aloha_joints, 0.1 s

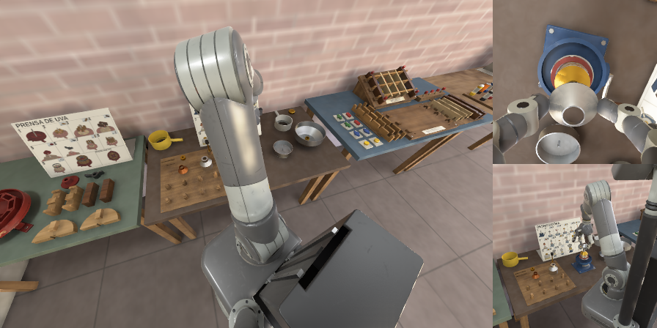R joints 1 21 -43 110 2 63 -57, 451 -299 199, 3 0 -100, 97 -24 3, 50, tips 0 -40 176, 30 96 176, 0 34 178, -30 95 177. Torso joints 700. Base. Camera -5 108 792, 45 -39 -80, -65 -76 0
[0.020, 0.369, -0.759, 1.925, 0.029, 1.108, -0.993, 0.33, 0.000, -0.040, 0.176, 0.030, 0.096, 0.176, 0.000, 0.034, 0.178, -0.030, 0.095, 0.177, 0.700, 0.000, 0.000, 0.000]

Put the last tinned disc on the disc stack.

[0.034, 0.393, -0.744, 1.940, 0.065, 1.068, -0.997, 0.23, 0.000, -0.033, 0.175, 0.030, 0.096, 0.176, 0.000, 0.025, 0.176, -0.030, 0.094, 0.177, 0.700, 0.000, 0.000, 0.000]
